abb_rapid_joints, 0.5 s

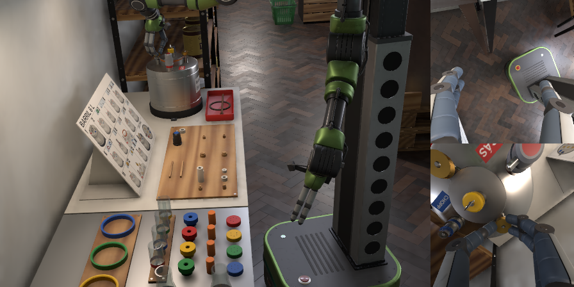R joints 24 33 58 -34 -105 -71, 573 -496 250, 5 5 -100, 74 67 7, 15, tips 0 -17 143, 12 14 145, -12 16 146. L joints 58 -5 64 15 -107 -8, 240 339 12, 21 -27 -94, -52 -84 12, 126, tips 0 75 145, 12 -74 147, -12 -74 147. Torso joints 817. Base. Camera 670 1498 868, -14 -87 -47, -98 19 -6
T_ROB_R: MoveAbsJ [24.1,33.5,58.2,-33.9,-105.0,-71.2], vmax, fine, tool0;
T_ROB_R: g_MoveTo 15.0;
T_ROB_R: Set_thumb [0.0,-17.0,143.2];
T_ROB_R: Set_index [11.5,13.8,145.4];
T_ROB_R: Set_middle [-11.5,16.4,146.2];
T_ROB_L: MoveAbsJ [58.1,-4.8,63.7,15.0,-106.9,-8.0], vmax, fine, tool0;
T_ROB_L: g_MoveTo 126.1;
T_ROB_L: Set_thumb [0.0,75.2,145.4];
T_ROB_L: Set_index [11.5,-74.1,146.5];
T_ROB_L: Set_middle [-11.5,-74.1,146.5];
Set_torso [816.8];
Set_base [0.0,0.0,0.0];

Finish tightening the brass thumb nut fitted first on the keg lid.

T_ROB_R: MoveAbsJ [24.1,33.6,58.0,-33.8,-105.2,-70.9], vmax, fine, tool0;
T_ROB_R: g_MoveTo 31.3;
T_ROB_R: Set_thumb [0.0,-26.8,144.5];
T_ROB_R: Set_index [11.5,25.5,145.8];
T_ROB_R: Set_middle [-11.5,26.6,146.5];
Set_base [-0.2,-0.1,0.0];
